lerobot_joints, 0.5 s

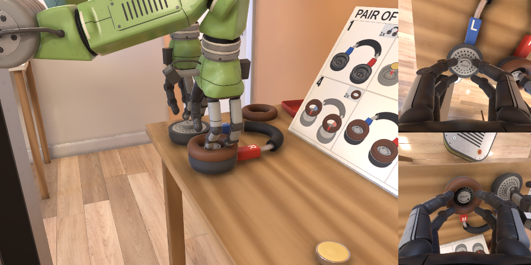R joints -7 -24 62 68 68 -139 -47, 421 -97 71, -9 23 -97, -36 90 24, 39, tips 19 -27 146, 18 27 147, -18 27 147, -18 -28 147. L joints -30 -19 39 94 63 -152 -142, 367 36 71, 0 1 -100, 57 -82 0, 25, tips 19 21 147, 18 -21 146, -18 -21 147, -18 21 146. Torso joints 748. Base. Camera 426 -704 317, -5 93 -38, 100 4 -3
{"right_j1.pos": -6.8, "right_j2.pos": -24.3, "right_j3.pos": 61.6, "right_j4.pos": 68.1, "right_j5.pos": 67.6, "right_j6.pos": -139.0, "right_j7.pos": -47.5, "right_grip.pos": 31, "right_thumb_x.pos": 18.5, "right_thumb_y.pos": -27.4, "right_thumb_z.pos": 146.5, "right_index_x.pos": 18.4, "right_index_y.pos": 27.4, "right_index_z.pos": 146.6, "right_middle_x.pos": -18.4, "right_middle_y.pos": 27.4, "right_middle_z.pos": 146.6, "right_ring_x.pos": -18.4, "right_ring_y.pos": -27.7, "right_ring_z.pos": 146.7, "left_j1.pos": -29.8, "left_j2.pos": -19.2, "left_j3.pos": 39.5, "left_j4.pos": 94.1, "left_j5.pos": 63.4, "left_j6.pos": -152.4, "left_j7.pos": -141.7, "left_grip.pos": 20, "left_thumb_x.pos": 18.5, "left_thumb_y.pos": 20.9, "left_thumb_z.pos": 146.7, "left_index_x.pos": 18.4, "left_index_y.pos": -20.6, "left_index_z.pos": 146.3, "left_middle_x.pos": -18.4, "left_middle_y.pos": -20.7, "left_middle_z.pos": 146.6, "left_ring_x.pos": -18.4, "left_ring_y.pos": 20.8, "left_ring_z.pos": 146.3, "t1.pos": 747.6, "forward.pos": 0.0, "left.pos": 0.0, "turn_left.pos": 0.0}

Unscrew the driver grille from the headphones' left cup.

{"right_j1.pos": -6.5, "right_j2.pos": -24.1, "right_j3.pos": 60.7, "right_j4.pos": 67.9, "right_j5.pos": 67.7, "right_j6.pos": -138.3, "right_j7.pos": -48.3, "right_grip.pos": 36, "right_thumb_x.pos": 19.3, "right_thumb_y.pos": -33.8, "right_thumb_z.pos": 148.0, "right_index_x.pos": 18.4, "right_index_y.pos": 27.7, "right_index_z.pos": 146.6, "right_middle_x.pos": -18.4, "right_middle_y.pos": 27.7, "right_middle_z.pos": 146.6, "right_ring_x.pos": -18.4, "right_ring_y.pos": -29.9, "right_ring_z.pos": 147.4, "left_j1.pos": -29.7, "left_j2.pos": -16.3, "left_j3.pos": 31.8, "left_j4.pos": 95.4, "left_j5.pos": 56.7, "left_j6.pos": -144.2, "left_j7.pos": -148.4, "left_grip.pos": 20, "left_thumb_x.pos": 18.5, "left_thumb_y.pos": 21.1, "left_thumb_z.pos": 146.8, "left_index_x.pos": 18.4, "left_index_y.pos": -20.9, "left_index_z.pos": 146.4, "left_middle_x.pos": -18.4, "left_middle_y.pos": -21.3, "left_middle_z.pos": 146.4, "left_ring_x.pos": -18.4, "left_ring_y.pos": 20.6, "left_ring_z.pos": 146.4, "t1.pos": 747.1, "forward.pos": 0.0, "left.pos": -0.1, "turn_left.pos": 0.0}
